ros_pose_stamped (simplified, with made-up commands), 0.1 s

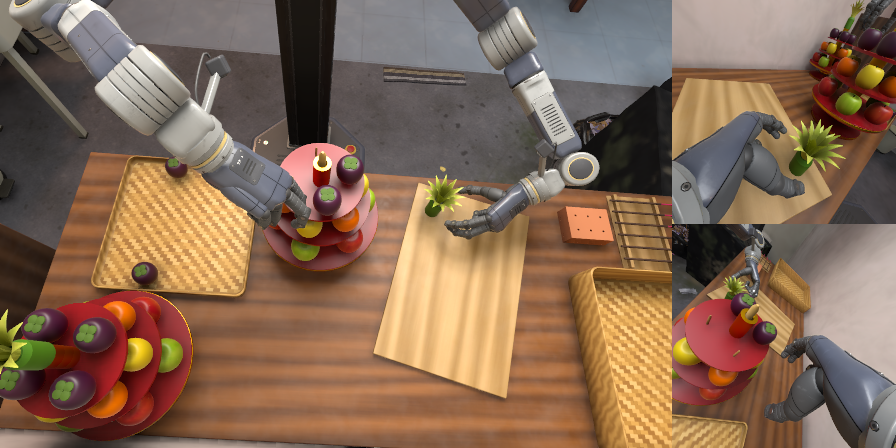R 593 8 284, 10 -2 -100, 23 97 1, 76, tips 15 1 124, 24 92 125, 6 92 125, -10 40 62, -22 40 56. L 462 387 71, -26 -75 -61, -94 33 0, 78, tips 15 0 125, 24 -93 125, 6 -93 126, -10 -40 66, -21 -39 60. Base. Camera 820 94 809, -37 3 -93, -6 100 6
right_pose: {position: {x: 0.5928, y: 0.0077, z: 0.2843}, orientation: {x: 0.116, y: 0.992, z: -0.003, w: 0.050}}
right_gripper: {position: 0.0764}
right_thumb: {thumb_x: 0.0146, thumb_y: 0.0008, thumb_z: 0.1242}
right_index: {index_x: 0.0237, index_y: 0.0922, index_z: 0.1251}
right_middle: {middle_x: 0.0063, middle_y: 0.0923, middle_z: 0.1251}
right_ring: {ring_x: -0.0096, ring_y: 0.0404, ring_z: 0.0622}
right_little: {little_x: -0.0219, little_y: 0.0396, little_z: 0.0557}
left_pose: {position: {x: 0.4625, y: 0.3874, z: 0.0711}, orientation: {x: 0.521, y: -0.731, z: 0.254, w: 0.359}}
left_gripper: {position: 0.0783}
left_thumb: {thumb_x: 0.0152, thumb_y: 0.0002, thumb_z: 0.1248}
left_index: {index_x: 0.0237, index_y: -0.0932, index_z: 0.1255}
left_middle: {middle_x: 0.0061, middle_y: -0.0930, middle_z: 0.1256}
left_ring: {ring_x: -0.0095, ring_y: -0.0403, ring_z: 0.0659}
left_little: {little_x: -0.0209, little_y: -0.0394, little_z: 0.0597}
base: {forward: 0.0000, left: 0.0000, turn_left: 0.000}

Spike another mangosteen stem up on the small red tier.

right_pose: {position: {x: 0.6092, y: -0.0357, z: 0.2567}, orientation: {x: 0.112, y: 0.991, z: -0.006, w: 0.074}}
right_gripper: {position: 0.0768}
right_thumb: {thumb_x: 0.0146, thumb_y: 0.0005, thumb_z: 0.1242}
right_index: {index_x: 0.0236, index_y: 0.0924, index_z: 0.1250}
right_middle: {middle_x: 0.0066, middle_y: 0.0926, middle_z: 0.1251}
right_ring: {ring_x: -0.0097, ring_y: 0.0404, ring_z: 0.0631}
right_little: {little_x: -0.0215, little_y: 0.0396, little_z: 0.0578}
left_pose: {position: {x: 0.4621, y: 0.3877, z: 0.0710}, orientation: {x: 0.521, y: -0.731, z: 0.254, w: 0.359}}
left_gripper: {position: 0.0785}
left_thumb: {thumb_x: 0.0154, thumb_y: 0.0004, thumb_z: 0.1246}
left_index: {index_x: 0.0237, index_y: -0.0934, index_z: 0.1255}
left_middle: {middle_x: 0.0061, middle_y: -0.0932, middle_z: 0.1256}
left_ring: {ring_x: -0.0096, ring_y: -0.0406, ring_z: 0.0651}
left_little: {little_x: -0.0216, little_y: -0.0395, little_z: 0.0589}
